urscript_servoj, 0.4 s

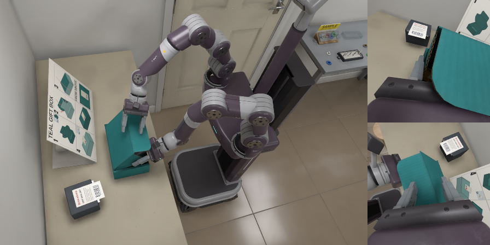R joints -12 27 10 100 -120 -33 -120, 519 18 228, 28 54 -79, 96 -19 21, 62. L joints -20 13 66 89 -150 55 -2, 529 112 126, 90 10 -43, 14 -99 7, 26. Torso joints 705. Base. Camera 620 619 1270, -26 -48 -84, -95 28 14
servoj([-0.2144, 0.4643, 0.1699, 1.7457, -2.0892, -0.5692, -2.0953]) # right
rq_move(86) # right
servoj([-0.3563, 0.2225, 1.1568, 1.5600, -2.6194, 0.9538, -0.0288]) # left
rq_move(183) # left
set_torso([0.705])
set_base([0.000, 0.000, 0.0000])

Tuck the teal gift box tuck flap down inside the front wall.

servoj([-0.2163, 0.4724, 0.1517, 1.7528, -2.0976, -0.5637, -2.0859]) # right
servoj([-0.4467, 0.0266, 1.3099, 1.6279, -2.3968, 0.9285, -0.1873]) # left
rq_move(184) # left
set_torso([0.702])
set_base([0.000, 0.000, 0.0003])
